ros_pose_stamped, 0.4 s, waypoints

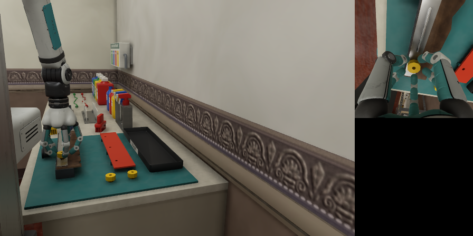R 409 -90 83, 0 0 -100, -47 -88 0, 41, tips 0 -29 147, 27 -9 147, 17 23 146, -16 24 146, -27 -9 146. Camera -502 -309 411, 96 -17 -23, -17 -99 3
pose: {position: {x: 0.4087, y: -0.0895, z: 0.0827}, orientation: {x: -0.971, y: 0.241, z: 0.001, w: 0.000}}
gripper: {position: 0.0414}
thumb: {thumb_x: 0.0000, thumb_y: -0.0286, thumb_z: 0.1467}
index: {index_x: 0.0268, index_y: -0.0093, index_z: 0.1466}
middle: {middle_x: 0.0173, middle_y: 0.0229, middle_z: 0.1462}
ring: {ring_x: -0.0164, ring_y: 0.0236, ring_z: 0.1464}
little: {little_x: -0.0274, little_y: -0.0089, little_z: 0.1462}

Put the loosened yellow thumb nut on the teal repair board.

pose: {position: {x: 0.4090, y: -0.0890, z: 0.0748}, orientation: {x: -0.931, y: 0.365, z: 0.001, w: 0.000}}
gripper: {position: 0.0351}
thumb: {thumb_x: 0.0000, thumb_y: -0.0241, thumb_z: 0.1467}
index: {index_x: 0.0228, index_y: -0.0073, index_z: 0.1466}
middle: {middle_x: 0.0148, middle_y: 0.0204, middle_z: 0.1462}
ring: {ring_x: -0.0149, ring_y: 0.0200, ring_z: 0.1464}
little: {little_x: -0.0239, little_y: -0.0079, little_z: 0.1462}
